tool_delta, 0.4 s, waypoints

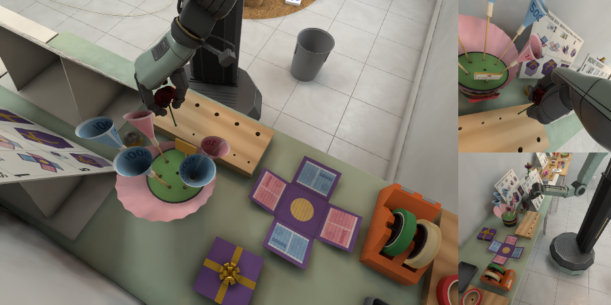R -123 485 375, 0 100 0, -93 0 -36, 9, tips 20 40 149, 31 73 149, 8 64 149, -13 49 74. Camera 1369, 3 89 46, 100 -4 0

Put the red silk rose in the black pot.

R500498478500500500497t500502500i500499500m500500500r500500500
